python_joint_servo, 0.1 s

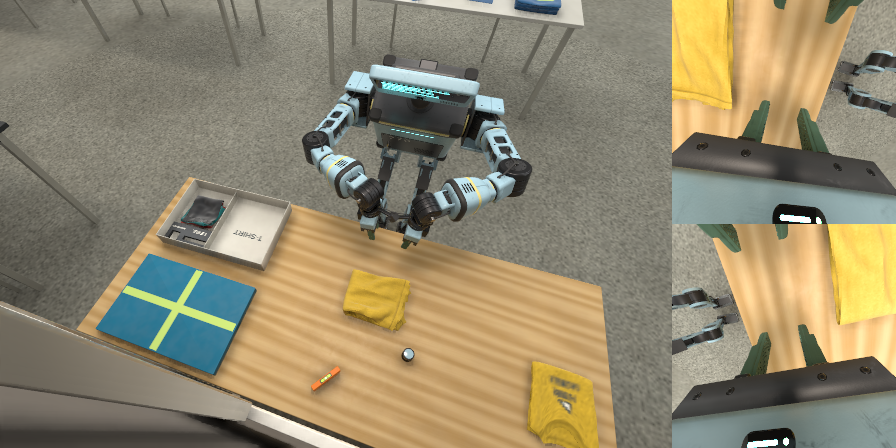R joints 127 15 -81 73 96 -93 -31, 593 -39 128, 0 15 -99, 100 -1 0, 40. L joints 138 20 -99 76 109 -84 -36, 591 78 125, -1 -13 -99, -100 2 0, 40. Torso joints 314. Base. Camera 1213 44 1136, -51 -18 -84, -31 95 -2
right.servo_j([2.224, 0.266, -1.421, 1.266, 1.673, -1.622, -0.546])
right.gripper.move(0.040)
left.servo_j([2.405, 0.354, -1.727, 1.330, 1.902, -1.460, -0.634])
left.gripper.move(0.040)
torso.move(0.314)
base.move(0.000, 0.000, 0.000)

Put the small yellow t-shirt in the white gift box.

right.servo_j([2.225, 0.266, -1.421, 1.268, 1.673, -1.622, -0.545])
left.servo_j([2.406, 0.355, -1.727, 1.332, 1.902, -1.460, -0.633])
base.move(-0.003, 0.019, 0.000)
